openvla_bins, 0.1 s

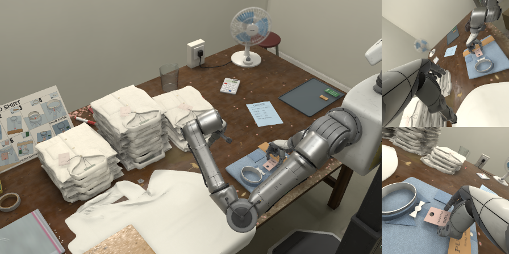R 396 166 1829, -17 82 55, -57 -53 63, 28, tips 13 18 134, 16 78 135, 7 47 78, -11 44 69. L 92 56 1513, -20 64 74, -48 59 -64, 104, tips 9 10 133, 25 -112 135, 6 -113 135, -11 -113 131. Base. Camera 1373, 0 -76 -65

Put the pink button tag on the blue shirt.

128 129 128 128 128 128 64 128 128 128 128 128 128 128 128 128 128 128 128 128 128 128 128 128 128 255 128 128 128 128 128 128 128 128 128 128 128 128 128 128 128
